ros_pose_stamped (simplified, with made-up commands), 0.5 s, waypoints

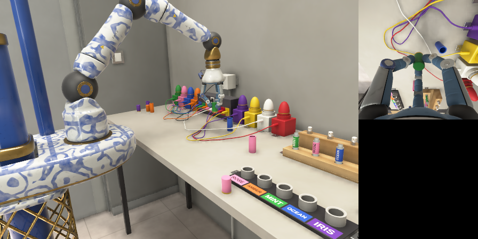R 566 -51 133, 0 -1 -100, 86 -51 0, 19, tips 0 -16 146, 16 9 147, -15 10 147. Base. Camera -74 -894 360, 47 84 -26, 86 -50 -7
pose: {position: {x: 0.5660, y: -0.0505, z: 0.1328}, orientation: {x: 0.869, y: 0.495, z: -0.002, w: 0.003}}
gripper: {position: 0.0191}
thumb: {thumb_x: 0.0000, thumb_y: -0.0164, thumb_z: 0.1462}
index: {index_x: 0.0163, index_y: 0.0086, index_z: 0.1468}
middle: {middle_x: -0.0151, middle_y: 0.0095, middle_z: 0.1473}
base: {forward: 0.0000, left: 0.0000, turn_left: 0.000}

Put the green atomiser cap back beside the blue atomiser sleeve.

pose: {position: {x: 0.6041, y: 0.0130, z: 0.0841}, orientation: {x: 0.869, y: 0.496, z: 0.001, w: 0.003}}
gripper: {position: 0.0046}
thumb: {thumb_x: 0.0000, thumb_y: -0.0094, thumb_z: 0.1433}
index: {index_x: 0.0022, index_y: 0.0031, index_z: 0.1406}
middle: {middle_x: -0.0001, middle_y: 0.0026, middle_z: 0.1402}
base: {forward: -0.0001, left: 0.0002, turn_left: 0.000}
